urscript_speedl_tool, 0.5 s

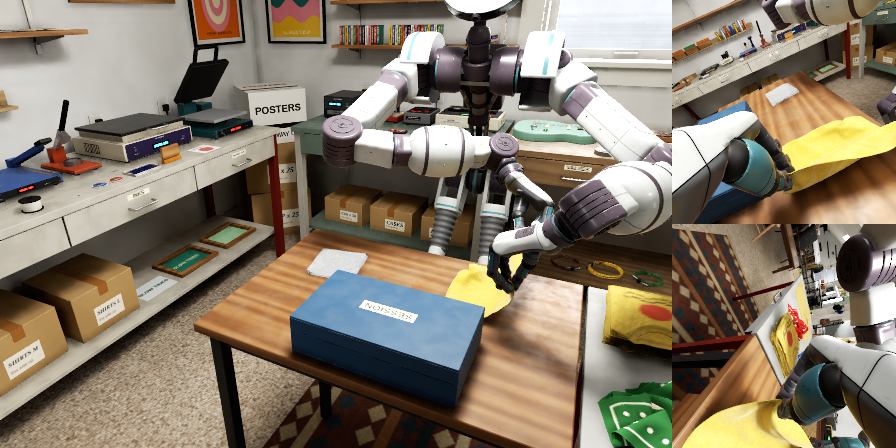R 478 538 1057, -35 73 -58, 85 0 -52, 0, tips 16 49 154, 26 62 154, 6 64 155. L 371 537 846, 9 98 16, 89 0 -46, 0, tips 21 -53 154, 32 -67 156, 6 -61 154. Base. Camera 1456, -1 42 91, 100 2 0

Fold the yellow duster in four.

speedl(in_tool([0.026, 0.064, 0.022, 0.02, 0.00, 0.05]), a=5) # right
rq_move(255) # right
set_thumb([0.000, 0.000, 0.000]) # right
set_index([0.000, 0.000, 0.000]) # right
set_middle([0.000, 0.000, 0.000]) # right
speedl(in_tool([-0.006, 0.064, 0.033, 0.00, 0.00, 0.00]), a=5) # left
rq_move(255) # left
set_thumb([0.000, 0.000, 0.000]) # left
set_index([0.000, 0.000, 0.000]) # left
set_middle([0.000, 0.000, 0.000]) # left
set_base([0.000, 0.000, 0.000])
